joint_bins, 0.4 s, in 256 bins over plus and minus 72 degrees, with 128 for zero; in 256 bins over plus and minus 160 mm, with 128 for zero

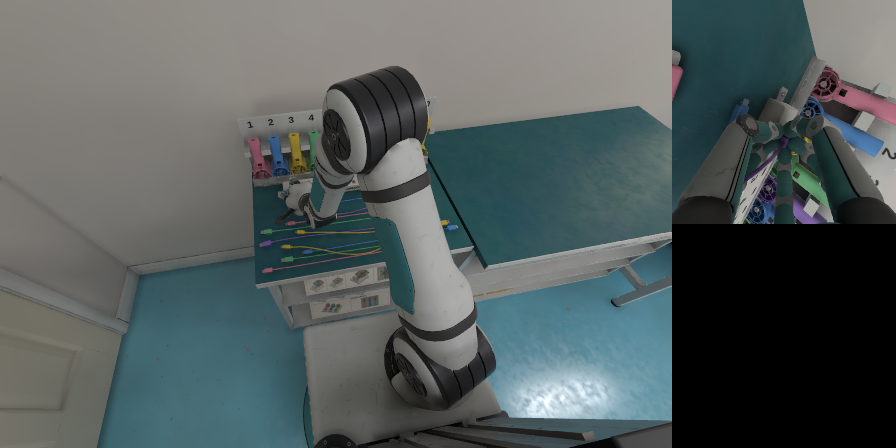R joints -20 35 126 3 -40 35, 640 207 49, 81 26 -53, 59 -43 69, 10, tips 0 -13 143, 13 -6 144, 7 10 143, -8 12 144, -11 -5 143. Torso joints 622. Base. Head -10 56. Camera 12 176 756, 55 -10 -83, -17 -99 0

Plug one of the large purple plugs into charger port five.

128 121 125 126 151 134 0 128 128 128 128 128 128 127 127 128 128 127 128 129 128 128 128 128 128 128 128 128
